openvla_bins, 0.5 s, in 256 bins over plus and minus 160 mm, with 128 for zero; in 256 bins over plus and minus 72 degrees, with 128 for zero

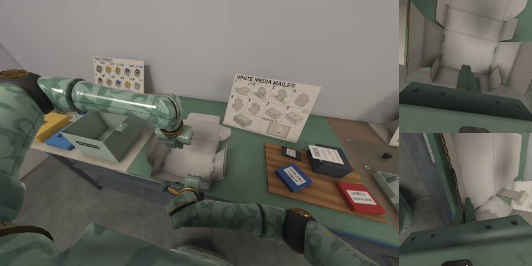R -18 208 549, 11 4 99, 15 -99 3, 3. L -74 47 510, 5 49 87, 97 18 -16, 0. Base. Head 14 46. Camera 1422, 0 -70 -72

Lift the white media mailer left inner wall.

129 122 129 111 126 130 0 135 82 173 127 147 168 0 128 128 128 128 128
